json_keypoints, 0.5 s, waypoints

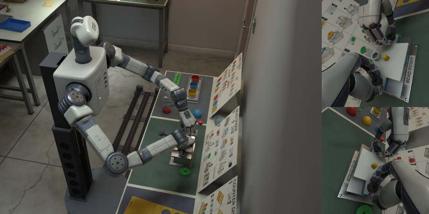R 567 -78 100, 0 -1 -100, 24 97 -1, 21, tips 13 29 123, 24 66 125, 6 65 124, -9 41 63, -21 39 57. L 565 59 100, 0 0 -100, -69 73 1, 21, tips 16 -30 124, 23 -65 125, 6 -66 125, -10 -40 63, -21 -39 57. Base. Camera 667 -1271 1405, -14 75 -64, 98 19 2
{"right": {"points": [567.3, -76.8, 219.9, 561.8, -97.8, 100.1, 571.8, -58.1, 99.7], "thumb": [13.3, 29.5, 123.4], "index": [23.8, 65.8, 124.6], "middle": [6.2, 65.0, 124.1], "ring": [-9.5, 40.6, 62.8], "little": [-20.6, 39.4, 56.8]}, "left": {"points": [565.7, 59.2, 220.1, 551.1, 74.3, 100.2, 579.2, 44.7, 100.0], "thumb": [15.8, -29.8, 123.9], "index": [23.2, -64.9, 124.8], "middle": [6.3, -66.4, 124.7], "ring": [-9.6, -40.0, 63.1], "little": [-20.8, -39.4, 56.8]}, "base": [0.0, 0.0, 0.000]}

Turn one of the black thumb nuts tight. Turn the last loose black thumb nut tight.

{"right": {"points": [566.6, -75.3, 220.4, 553.7, -79.7, 100.5, 578.4, -71.5, 100.4], "thumb": [17.7, 38.7, 121.5], "index": [23.0, 61.6, 123.7], "middle": [6.4, 61.4, 123.1], "ring": [-9.9, 41.0, 57.6], "little": [-20.9, 40.0, 53.6]}, "left": {"points": [566.9, 59.8, 220.6, 569.4, 72.6, 100.6, 563.1, 47.5, 100.6], "thumb": [15.2, -39.3, 121.1], "index": [22.7, -60.1, 124.0], "middle": [5.8, -60.5, 122.8], "ring": [-9.5, -40.5, 57.9], "little": [-20.9, -39.5, 53.9]}, "base": [0.0, 0.1, 0.000]}
